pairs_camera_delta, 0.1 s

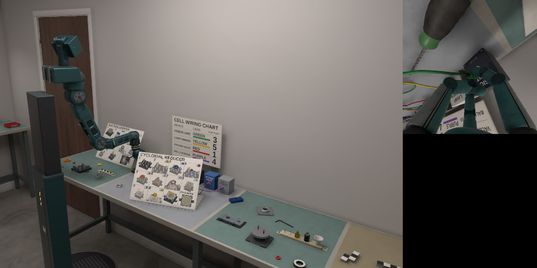R -396 217 2361, 45 65 61, 29 -75 59, 17, tips 0 22 125, 13 8 156, -11 6 152. Base. Camera 1805, 3 -96 -28

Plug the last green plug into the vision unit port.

position x=+3 y=+14 z=+7 rotation rx=+0.1 ry=-2.3 rz=-0.7 grip=-15 thumb thumb_x=+0 thumb_y=+0 thumb_z=+0 index index_x=-12 index_y=-7 index_z=-6 middle middle_x=+7 middle_y=-4 middle_z=-4 | base forward=+0 left=+0 turn_left=+0.0
